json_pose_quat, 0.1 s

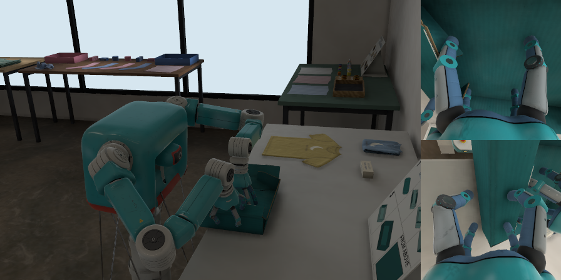R 378 -129 63, 1 42 -91, 72 62 30, 78, tips 0 -46 123, 44 0 123, 0 45 123, -47 0 123. L 379 -13 30, -1 -13 -99, -71 70 -9, 126, tips 0 73 123, 72 0 124, 0 -72 124, -73 0 123. Base. Camera 689 -1294 781, -28 89 -35, 96 28 -4
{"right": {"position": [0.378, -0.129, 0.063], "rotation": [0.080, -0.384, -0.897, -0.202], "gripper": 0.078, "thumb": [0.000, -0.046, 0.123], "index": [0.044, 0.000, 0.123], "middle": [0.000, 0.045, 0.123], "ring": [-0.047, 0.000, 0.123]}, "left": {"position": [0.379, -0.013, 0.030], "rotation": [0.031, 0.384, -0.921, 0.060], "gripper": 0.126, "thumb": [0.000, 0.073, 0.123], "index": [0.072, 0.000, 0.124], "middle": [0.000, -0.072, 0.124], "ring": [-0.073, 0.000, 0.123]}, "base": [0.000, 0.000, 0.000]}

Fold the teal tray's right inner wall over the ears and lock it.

{"right": {"position": [0.378, -0.130, 0.054], "rotation": [0.077, -0.387, -0.899, -0.191], "gripper": 0.074, "index": [0.036, 0.000, 0.124], "middle": [0.000, 0.042, 0.123]}, "left": {"position": [0.379, -0.020, 0.031], "rotation": [0.031, 0.381, -0.922, 0.060], "index": [0.073, 0.000, 0.123], "middle": [0.000, -0.076, 0.122], "ring": [-0.072, 0.000, 0.123]}}
